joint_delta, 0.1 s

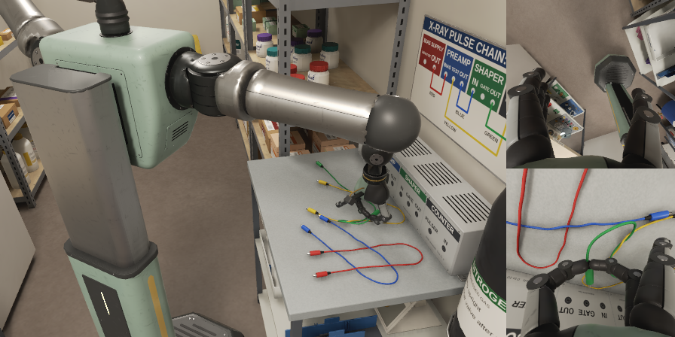R joints 94 96 -121 111 -58 -11 36, 339 -524 67, 10 1 -99, 41 91 5, 1, tips 0 -12 129, 23 94 137, 0 6 130, -23 94 137. L joints -12 123 19 133 -69 26 -123, 372 357 327, 0 0 -100, 0 -100 0, 126, tips 0 76 145, 23 -74 147, 0 -74 147, -23 -74 147. Torso joints 803. Camera -593 -688 819, 73 42 -54, 47 -88 -4

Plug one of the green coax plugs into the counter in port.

R487565515478499500529499t500505498i500500500m500494496r500500500 L499501500500500500500500
